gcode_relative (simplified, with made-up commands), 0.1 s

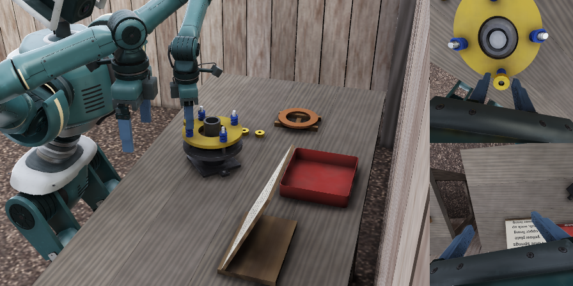R 377 -298 349, -1 -1 -100, -16 99 0, 110. L 321 94 160, 0 0 -100, 45 -89 0, 41. Base. Camera 861 -1167 898, -30 81 -51, 94 33 -3

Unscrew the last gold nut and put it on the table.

T2 G91 G1 X0.3 Y0.4 Z0.1 A0.0 B0.0 C-12.0 S41.1
